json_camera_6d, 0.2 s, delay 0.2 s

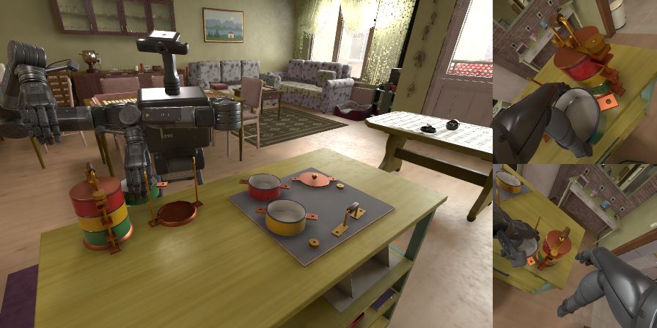R -542 -88 709, -1 90 43, 56 37 -75, 96, tips 15 -12 123, 21 106 124, 4 106 125, -13 107 122, -28 104 102. L -354 73 809, -1 90 44, -30 -42 86, 96, tips 15 16 120, 21 -114 119, 4 -112 122, -12 -108 121, -29 -106 101. Base. Camera 508, 1 -90 -43
{"right": {"position": [-0.542, -0.088, 0.709], "rotation": [0.832, -0.228, 0.506, 0.555, 0.365, -0.747], "gripper": 0.096, "thumb": [0.015, -0.012, 0.123], "index": [0.021, 0.106, 0.124], "middle": [0.004, 0.106, 0.125], "ring": [-0.013, 0.107, 0.122], "little": [-0.028, 0.104, 0.102]}, "left": {"position": [-0.354, 0.073, 0.809], "rotation": [-0.954, 0.119, -0.277, -0.301, -0.419, 0.857], "gripper": 0.096, "thumb": [0.015, 0.016, 0.120], "index": [0.021, -0.114, 0.119], "middle": [0.004, -0.112, 0.122], "ring": [-0.012, -0.108, 0.121], "little": [-0.029, -0.106, 0.101]}, "base": [0.000, 0.000, 0.000]}

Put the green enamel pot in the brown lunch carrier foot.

{"right": {"position": [-0.542, -0.088, 0.709], "rotation": [0.832, -0.228, 0.506, 0.555, 0.365, -0.747], "gripper": 0.096, "thumb": [0.015, -0.012, 0.123], "index": [0.021, 0.106, 0.124], "middle": [0.004, 0.106, 0.125], "ring": [-0.013, 0.107, 0.122], "little": [-0.028, 0.104, 0.102]}, "left": {"position": [-0.351, 0.013, 0.781], "rotation": [-0.954, 0.119, -0.277, -0.301, -0.418, 0.857], "gripper": 0.096, "thumb": [0.011, 0.001, 0.123], "index": [0.021, -0.097, 0.124], "middle": [0.005, -0.099, 0.124], "ring": [-0.012, -0.102, 0.123], "little": [-0.028, -0.106, 0.101]}, "base": [0.000, 0.000, 0.000]}
